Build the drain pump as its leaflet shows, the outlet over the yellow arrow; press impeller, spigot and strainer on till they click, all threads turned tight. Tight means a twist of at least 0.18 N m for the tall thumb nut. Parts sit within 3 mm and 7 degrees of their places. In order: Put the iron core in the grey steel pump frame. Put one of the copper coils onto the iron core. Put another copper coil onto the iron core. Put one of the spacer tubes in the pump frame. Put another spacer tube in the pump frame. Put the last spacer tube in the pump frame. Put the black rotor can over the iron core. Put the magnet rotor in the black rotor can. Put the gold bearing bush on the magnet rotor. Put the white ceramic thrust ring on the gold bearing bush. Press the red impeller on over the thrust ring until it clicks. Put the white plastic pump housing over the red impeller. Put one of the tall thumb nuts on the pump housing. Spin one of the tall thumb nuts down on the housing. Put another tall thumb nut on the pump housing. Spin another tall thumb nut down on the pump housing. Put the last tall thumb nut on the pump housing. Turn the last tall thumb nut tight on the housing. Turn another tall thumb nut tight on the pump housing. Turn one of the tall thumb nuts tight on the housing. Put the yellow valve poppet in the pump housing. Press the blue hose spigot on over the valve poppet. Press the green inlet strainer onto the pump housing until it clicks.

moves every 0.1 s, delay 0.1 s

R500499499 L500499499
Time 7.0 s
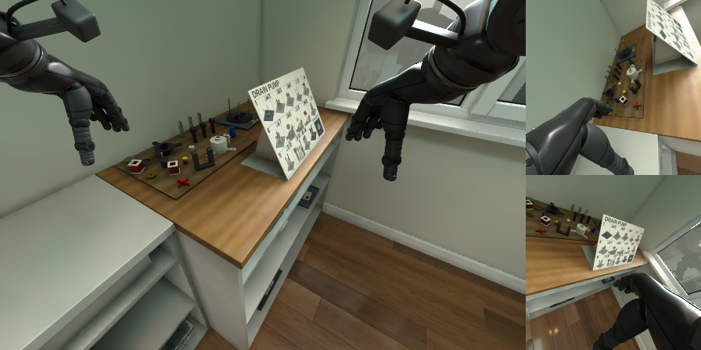C538 R544542322500600500491500600096t515488623i521606624m504606625r487607622l472604602e615525274 L433543330500600500509500400096t515512623i521394624m504394625r487393622l472396602e381532262 E494528

R500497498 L500497498
R500492498e499499503 L500492498e502500503
R500485497501500500500e498496504 L500485497501500500500e503497504
R500480497e497490503 L501479497e504491503
R500476497e497485501 L501476497e505485502
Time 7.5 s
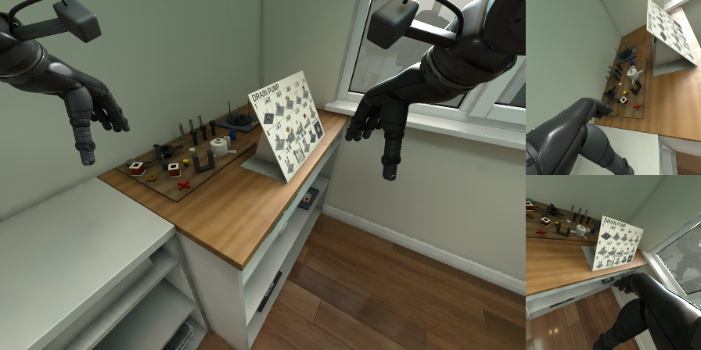C537 R544542323500600501491499600096t515488623i521606624m504606625r487607622l472604602e614527277 L433543332500600501509501400096t515512623i521394624m504394625r487393622l472396602e382535265 E494528

R500471498e496481500 L500471498e507482502
R500472499e495481500 L499472499e507482503
R500478500e497484500 L500478500e506485501
R500479500e498483499 L500479500e505484500
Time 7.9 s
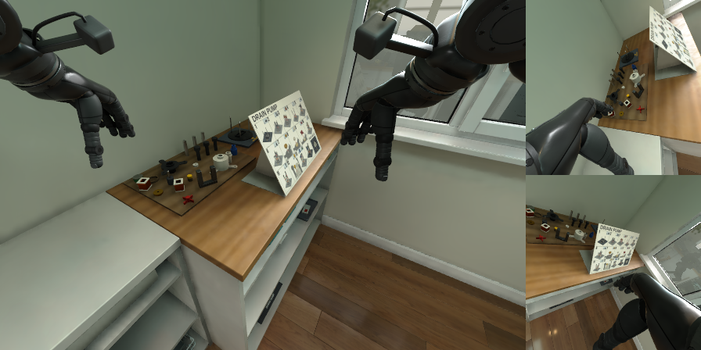C534 R543542328500600501491499600096t515488623i521606624m504606625r487607622l472604602e612530283 L432542337500600501509501400096t515512623i521394624m504394625r487393622l472396602e384537271 E494528

R500477499e498481498 L500477499e504482499
R500479499e499482498 L501479498e504483499
R500477499e498481498 L500477499e504482499
R500479499e499482498 L500479500e504483499
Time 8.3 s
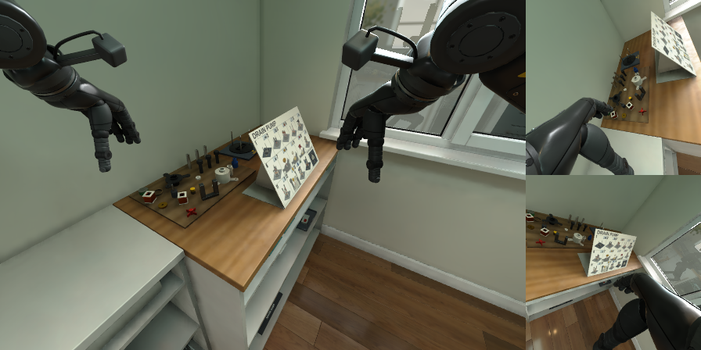C532 R543543333500600500491500600096t515488623i521606624m504606625r487607622l472604602e611533286 L432544341500600501509501400096t515512623i521394624m504394625r487393622l472396602e384541275 E494528

R500480499e499482498 L500480500e503483499
R500479500e499481499 L500479500e503482500
R500477500e498480499 L500477499e504481500
R500478499e499480499 L500478499e503482500
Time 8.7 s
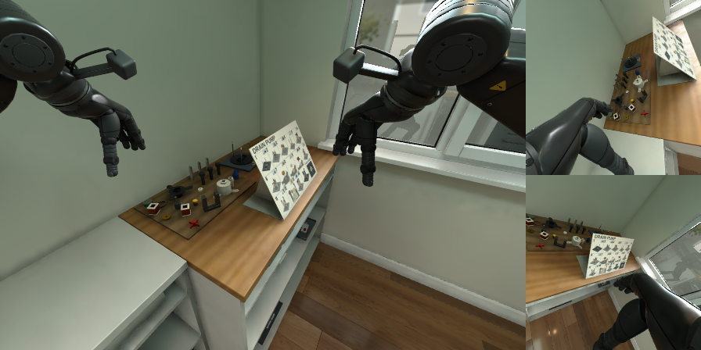C531 R543545337500600500491500600096t515488623i521606624m504606625r487607622l472604602e610535289 L431546346500600501509501400096t515512623i521394624m504394625r487393622l472396602e386543279 E494528

R500478499e499480499 L500478499e503481500
R500476499e498478499 L500476499e504480501
R500477499e498479500 L500477499e504481501
R500476499e498480500 L500476500e505482502
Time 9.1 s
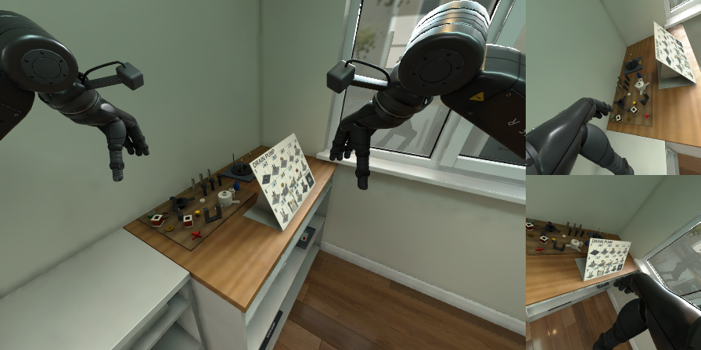C529 R542546341500600500491500600096t515488623i521606624m504606625r487607622l472604602e609536292 L431547349500600500509500400096t515512623i521394624m504394625r487393622l472396602e387545283 E494528

R500479500e498482501 L500480500500500500500e504484502
R500479500e498483501 L500480499e504485503
R500480500e498484502 L500480499e504486503
R500483499e499485502 L500483499e504488503
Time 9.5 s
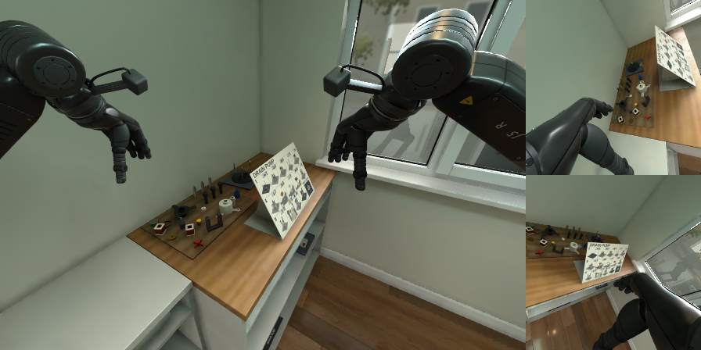C528 R542547343500600500491500600096t515488623i521606624m504606625r487607622l472604602e608538294 L431547351500600500509500400096t515512623i521394624m504394625r487393622l472396602e388548285 E494528

R500489498e500489501 L500489499e503493503
R500495498499500500500e500495501 Le502499504
hold
R500498499500500500500
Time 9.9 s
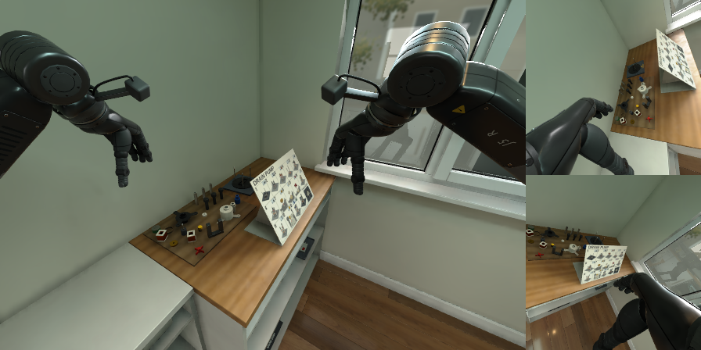C528 R542549343500600500491500600096t515488623i521606624m504606625r487607622l472604602e608541295 L431550352500600500509500400096t515512623i521394624m504394625r487393622l472396602e389553287 E494528

hold
hold
hold
B502498499
B508492497
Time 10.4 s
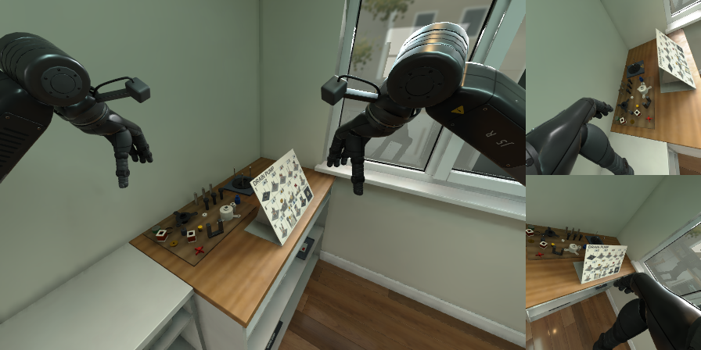C528 R542549343500600500491500600096t515488623i521606624m504606625r487607622l472604602e608541296 L431550352500600500509500400096t515512623i521394624m504394625r487393622l472396602e389553287 E494528

B518484493
B527476489
B535468486
B541462484
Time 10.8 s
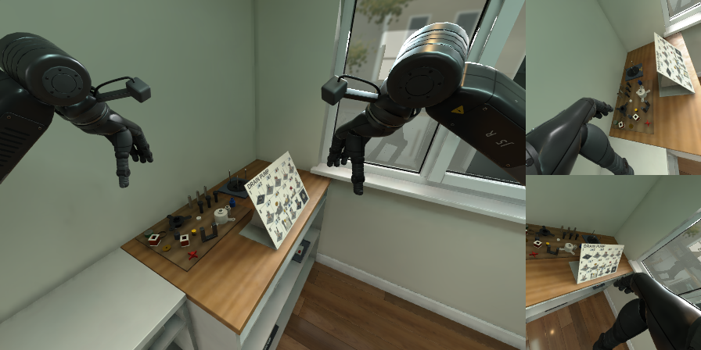C528 R543549344500600500491500600096t515488623i521606624m504606625r487607622l472604602e612541299 L431550352500600501509501400096t515512623i521394624m504394625r487393622l472396602e393553292 E494528

B545458482
B548456481
B548456481
B547457482
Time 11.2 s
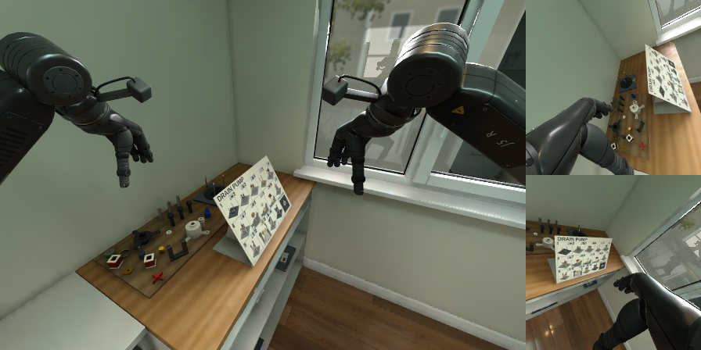C528 R542549343500600500491500600096t515488623i521606624m504606625r487607622l472604602e610541297 L431550352500600500509500400096t515512623i521394624m504394625r487393622l472396602e392553290 E494528

B543460483
L500498497500500500500 B538464485
B531471487
B524478490
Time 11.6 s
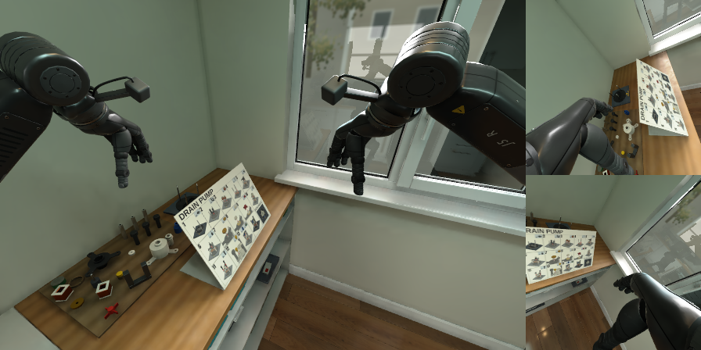C528 R542549343500600500491500600096t515488623i521606624m504606625r487607622l472604602e609541295 L431550351500600500509500400096t515512623i521394624m504394625r487393622l472396602e390552287 E494528

B515487494
B506495498
B505497500
B510495500
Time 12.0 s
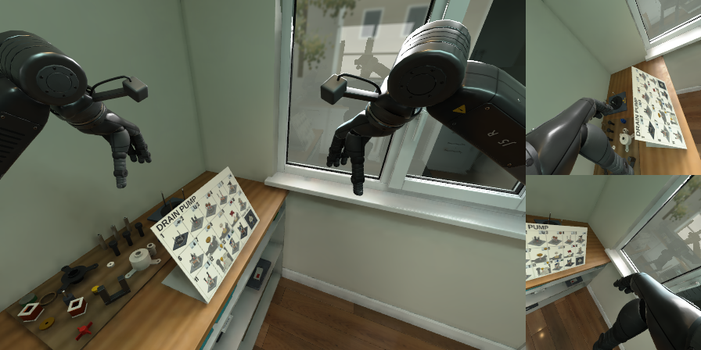C528 R541549342500600500491500600096t515488623i521606624m504606625r487607622l472604602e607541295 L430550351500600500509500400096t515512623i521394624m504394625r487393622l472396602e388552285 E494528

B519490500
L505501507 B526486500
B533482500
B540479500
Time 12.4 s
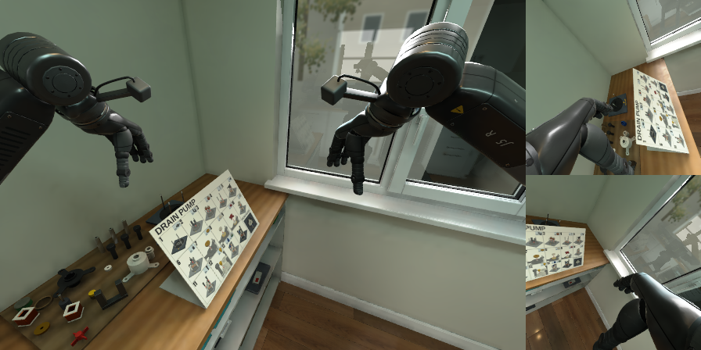C528 R542549344500600500491500600096t515488623i521606624m504606625r487607622l472604602e610541299 L431550352500600500509500400096t515512623i521394624m504394625r487393622l472396602e391553290 E494528

B546476500
B549474500
B553471500
B558469500
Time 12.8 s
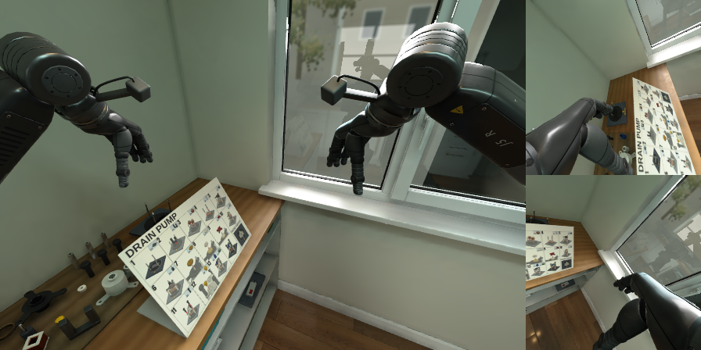C528 R542549343500600500491500600096t515488623i521606624m504606625r487607622l472604602e610541299 L431550352500600500509500400096t515512623i521394624m504394625r487393622l472396602e391553290 E494528

B560468500
B561468500
B561467500
B560468500
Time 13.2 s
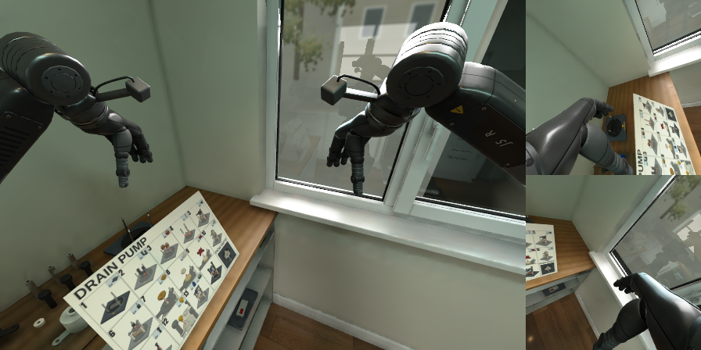C528 R542549343500600500491500600096t515488623i521606624m504606625r487607622l472604602e608541296 L431550352500600500509500400096t515512623i521394624m504394625r487393622l472396602e389552287 E494528

B559468501
B556470501
B554471500
B549474500
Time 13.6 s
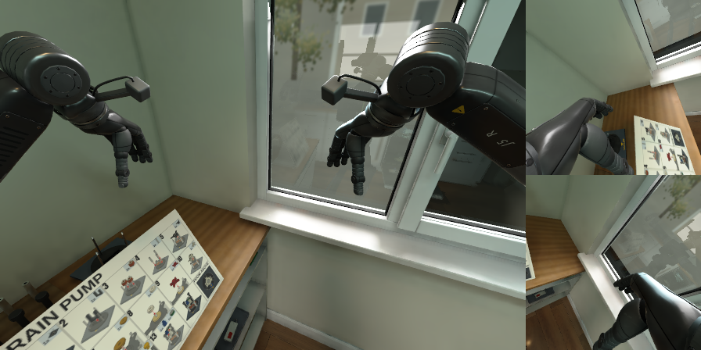C528 R542549343500600500491500600096t515488623i521606624m504606625r487607622l472604602e609541298 L431550352500600500509500400096t515512623i521394624m504394625r487393622l472396602e390552289 E494528

B544477500
B538480500
B532483500
B525486500
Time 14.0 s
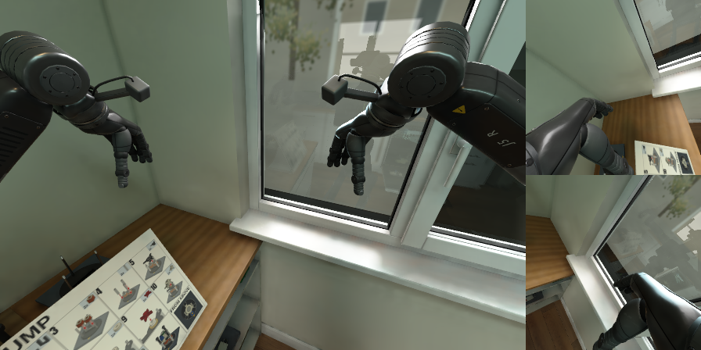C528 R542549343500600500491500600096t515488623i521606624m504606625r487607622l472604602e608541294 L431550351500600500509500400096t515512623i521394624m504394625r487393622l472396602e389552285 E494528

B518490500
B510495500
hold
hold
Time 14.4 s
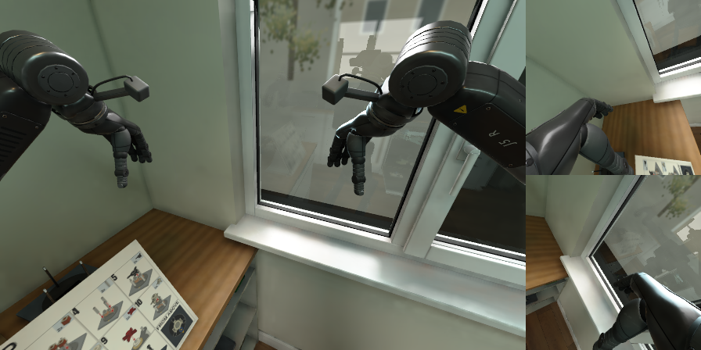C528 R542549342500600500491500600096t515488623i521606624m504606625r487607622l472604602e607541294 L431550351500600500509500400096t515512623i521394624m504394625r487393622l472396602e388552285 E494528

hold
hold
hold
hold
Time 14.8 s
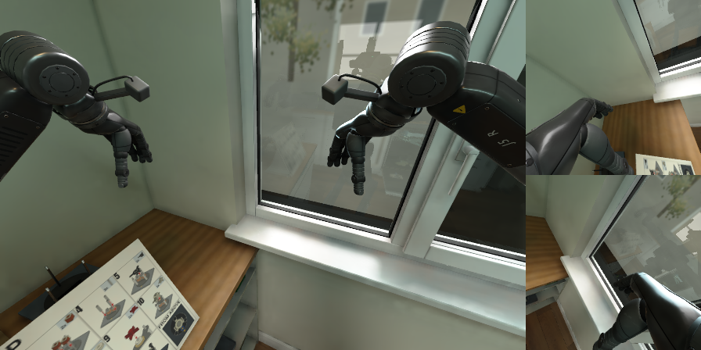C528 R542549343500600500491500600096t515488623i521606624m504606625r487607622l472604602e608541296 L431550352500600500509500400096t515512623i521394624m504394625r487393622l472396602e390552287 E494528

hold
hold
hold
hold
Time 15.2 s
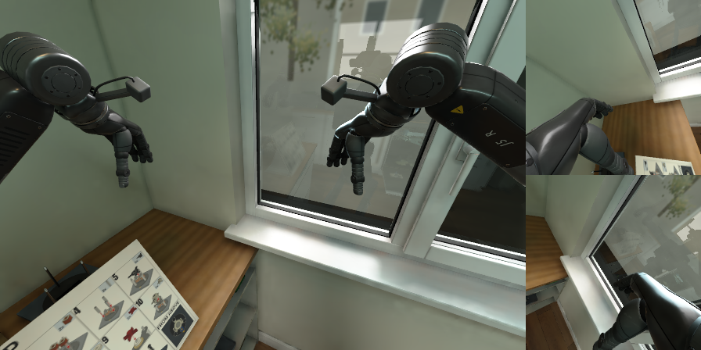C528 R542549343500600500491500600096t515488623i521606624m504606625r487607622l472604602e608541295 L431550352500600500509500400096t515512623i521394624m504394625r487393622l472396602e389552286 E494528

hold
E504501
E522504
E551509
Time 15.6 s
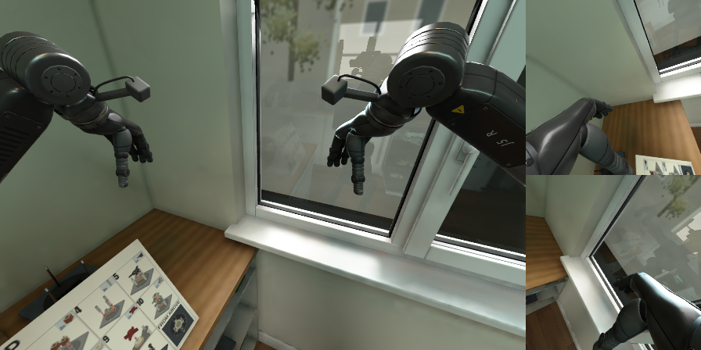C528 R543549343500600500492500600096t515488623i521606624m504606625r487607622l472604602e609541294 L432550352500600500509500400096t515512623i521394624m504394625r487393622l472396602e390552288 E495528

E585515
E615521
E638525
E650528
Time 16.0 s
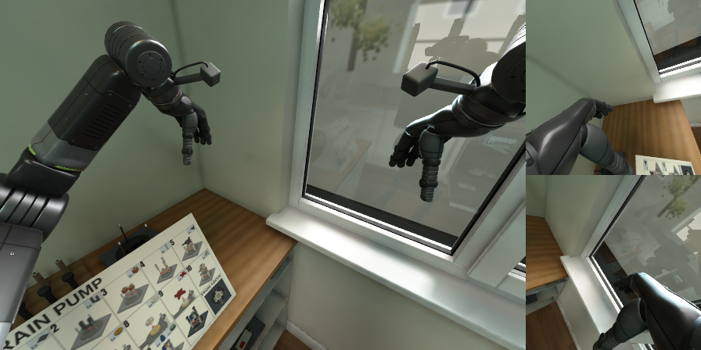C532 R581547320500600500527500596096t515488623i521606624m504606625r487607622l472604602e626539252 L481548369500600500473500404096t515512623i521394624m504394625r487393622l472396602e419551323 E516532

E651528
E639526
E617521
E586516
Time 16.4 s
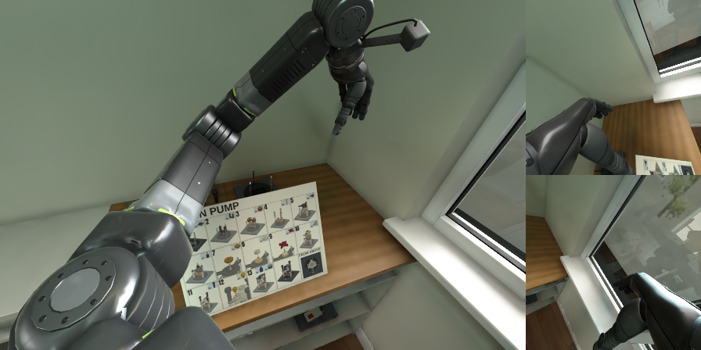C539 R621545256500600500579500562096t515488623i521606624m504606625r487607622l472604602e617537174 L567546354500600500422500438096t515512623i521394624m504394625r487393622l472396602e490548353 E551538

E551509
hold
hold
hold
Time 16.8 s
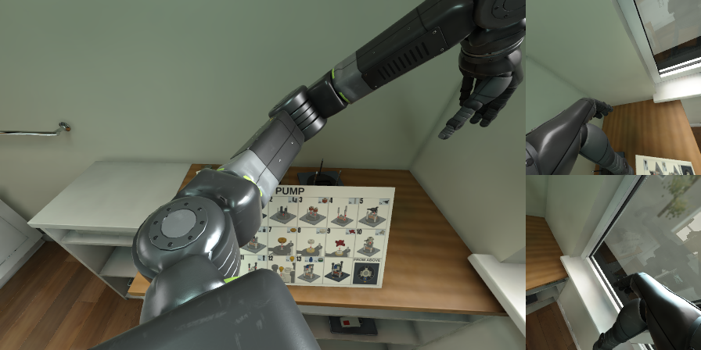C541 R624544228500600500591500543096t515488623i521606624m504606625r487607622l472604602e601536150 L594545335500600500410500457096t515512623i521394624m504394625r487393622l472396602e519547352 E565541

hold
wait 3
L497500502
L494503507501502502500
L489506514502503504500
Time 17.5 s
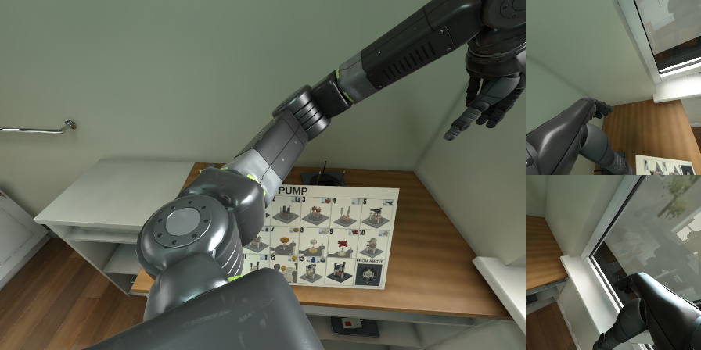C541 R624544227500600500591500542096t515488623i521606624m504606625r487607622l472604602e601536149 L594545336499600501409500459096t515512623i521394624m504394625r487393622l472396602e519548353 E565541

L484510521503505507500e484500508
L478514528503506509500e476499511
L472517535504508510500e469499513
L465520540503510512500e466501513
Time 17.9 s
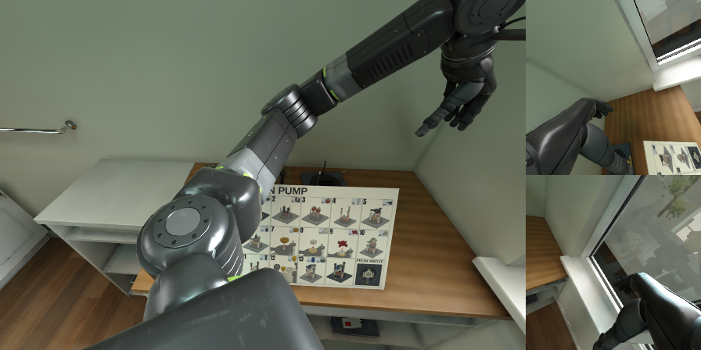C541 R624544227500600500591500542096t515488623i521606624m504606625r487607622l472604602e601536149 L586551347488599506406491466096t515512623i521394624m504394625r487393622l472396602e510548357 E565541

L458522544502511513500e460503513
L451525547501512514500e454503512
L444526548500514513500e450502510
L437527546497515513500e444502507
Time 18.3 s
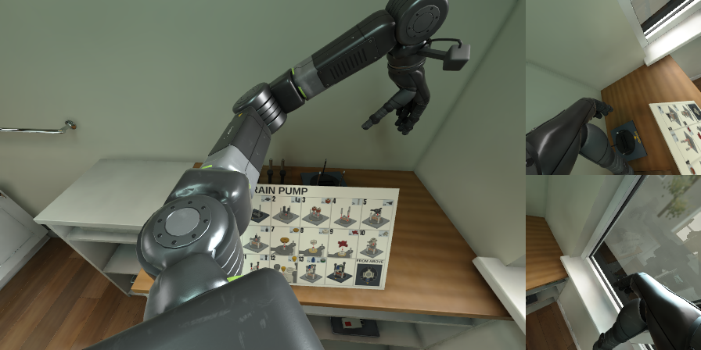C541 R624544227500600500591500542096t515488623i521606624m504606625r487607622l472604602e601536149 L568560365472595511405474482096t515512623i521394624m504394625r487393622l472396602e493548361 E565541

L431528545495516512500e443506504
L426528541494517509500e441506500
L423531536492517507500e438506494
L420531530491516504500e437505490
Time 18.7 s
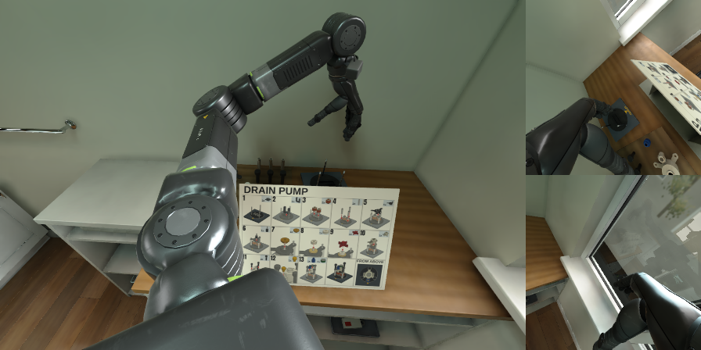C541 R624544227500600500591500542096t515488623i521606624m504606625r487607622l472604602e601536148 L539573382461592511408461506096t515512623i521394624m504394625r487393622l472396602e469551362 E565541

L418529524490516501500
L420528517490515497500
Re500500500 L421528511490514494500e443507476
L425528505491512492500e447507473
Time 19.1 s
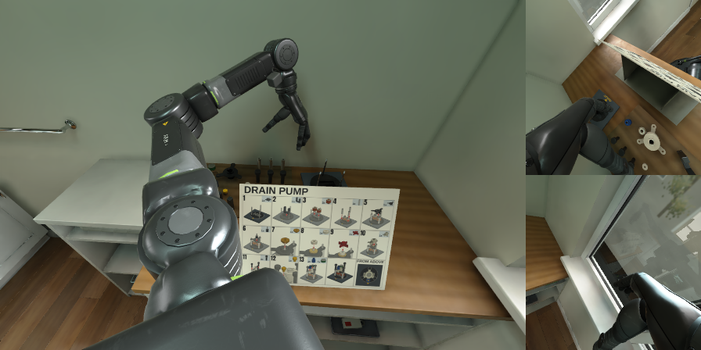C541 R624544227500600500591500542096t515488623i521606624m504606625r487607622l472604602e601536148 L512584389464593506411464527096t515512623i521394624m504394625r487393622l472396602e451553357 E565541

L430526500492511490500e451508471
L435524496494509489500e456506470
Re500499501 L442522492496508488500e462508470
L449520490497506488500e467509470
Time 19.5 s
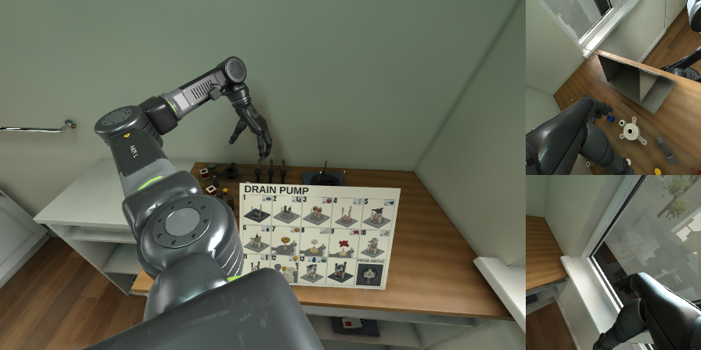C541 R624543227500600500591500542096t515488623i521606624m504606625r487607622l472604602e601536148 L482595389481598501412482544096t515512623i521394624m504394625r487393622l472396602e428556342 E565541

L457517489498505488500e472506472
L464514490499503490500e478504476
L471511491500502492500e483504480
L479508492500501494500e487504483
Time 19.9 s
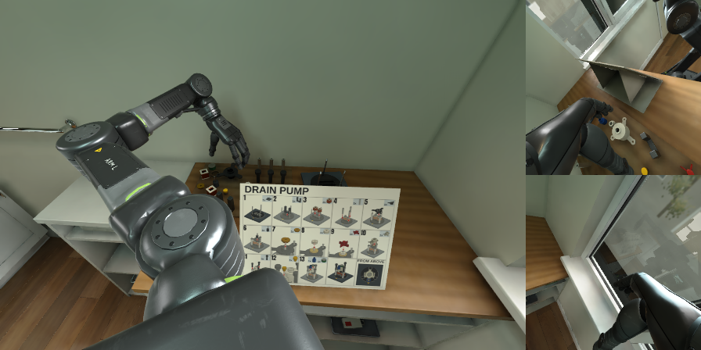C541 R624544227500600500591500542096t515488623i521606624m504606625r487607622l472604602e602536148 L467602385495600500413496549096t515512623i521394624m504394625r487393622l472396602e418558332 E565541

L487505494500501495500e491500488
L493503496e495501493
Le498499497
hold
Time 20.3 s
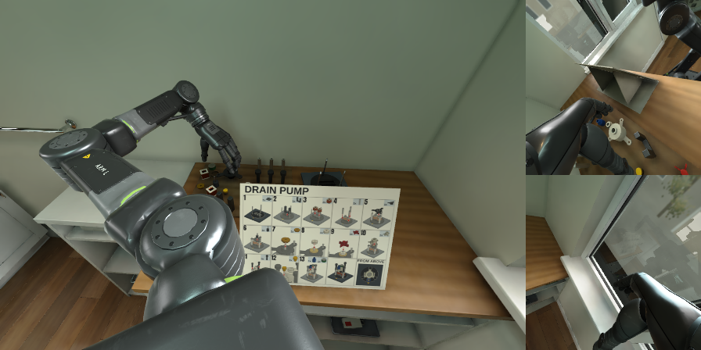C541 R624544227500600500591500542096t515488623i521606624m504606625r487607622l472604602e602536148 L463604384500600500413500549096t515512623i521394624m504394625r487393622l472396602e415559329 E565541

L502498500500500500500
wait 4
L502498499
hold
hold
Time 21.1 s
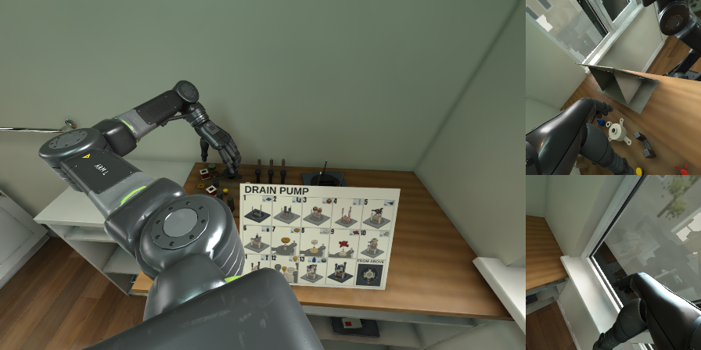C541 R624544227500600500591500542096t515488623i521606624m504606625r487607622l472604602e602536148 L464603384500600500413500549096t515512623i521394624m504394625r487393622l472396602e416559329 E565541

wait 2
Li499500500m500510500r500504501
Li497500500m500534493r500524499l501512505
Li495500500m501555471r501558481l504543504
Li495500500m502549457r502560455l507563481
